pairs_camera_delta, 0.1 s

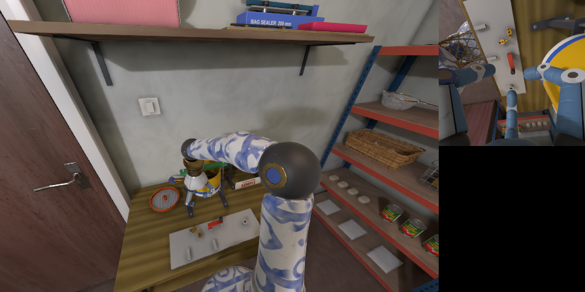R -92 223 636, 0 84 54, 40 -49 77, 45, tips 0 -36 138, 24 14 133, -24 14 133. Base. Camera 1622, 0 -85 -53

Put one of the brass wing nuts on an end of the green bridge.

position x=+0 y=+36 z=+5 rotation rx=+0.0 ry=+7.2 rz=+4.6 grip=-9 thumb thumb_x=+0 thumb_y=+9 thumb_z=-6 index index_x=-2 index_y=-1 index_z=-1 middle middle_x=+2 middle_y=-1 middle_z=-1 | base forward=+0 left=+0 turn_left=+0.0
